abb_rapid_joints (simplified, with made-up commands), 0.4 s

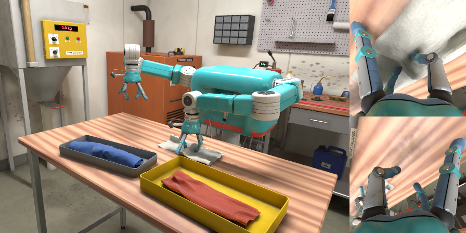R joints 77 78 -49 109 104 -105 -130, 419 -337 184, 0 0 -100, -100 -2 0, 42, tips 0 -28 123, 93 0 112, 0 28 123, -92 0 112. L joints 89 24 -78 97 -93 85 1, 391 -3 13, 0 0 -100, 2 -100 0, 36, tips 0 19 123, 92 0 112, 0 -30 123, -97 0 108. Torso joints 382. Base. Camera 1237 571 450, -75 -59 -28, -63 78 4
T_ROB_R: MoveAbsJ [77.2,78.3,-48.9,109.1,104.0,-105.2,-130.2], v10, fine, tool0;
T_ROB_R: g_MoveTo 42.3;
T_ROB_R: Set_thumb [0.0,-28.0,123.2];
T_ROB_R: Set_index [92.7,0.0,111.6];
T_ROB_R: Set_middle [0.0,27.7,123.1];
T_ROB_R: Set_ring [-92.2,0.0,112.1];
T_ROB_L: MoveAbsJ [88.5,23.7,-77.6,96.9,-92.9,85.2,1.3], v10, fine, tool0;
T_ROB_L: g_MoveTo 35.9;
T_ROB_L: Set_thumb [0.0,19.5,122.7];
T_ROB_L: Set_index [92.5,0.0,111.8];
T_ROB_L: Set_middle [0.0,-29.8,122.6];
T_ROB_L: Set_ring [-96.6,0.0,108.1];
Set_torso [382.2];
Set_base [0.0,0.0,0.0];

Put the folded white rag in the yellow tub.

T_ROB_R: MoveAbsJ [77.3,78.2,-48.9,109.0,103.9,-105.3,-130.2], v10, fine, tool0;
T_ROB_R: Set_thumb [0.0,-28.5,123.5];
T_ROB_R: Set_index [95.9,0.0,108.1];
T_ROB_R: Set_middle [0.0,27.9,123.4];
T_ROB_R: Set_ring [-96.1,0.0,108.1];
T_ROB_L: MoveAbsJ [88.1,23.6,-78.0,96.8,-93.2,84.9,1.2], v10, fine, tool0;
T_ROB_L: g_MoveTo 26.0;
T_ROB_L: Set_thumb [0.0,14.1,123.6];
T_ROB_L: Set_index [96.5,0.0,108.1];
T_ROB_L: Set_middle [0.0,-24.8,123.5];
T_ROB_L: Set_ring [-97.6,0.0,108.0];
Set_base [-0.1,0.0,0.0];
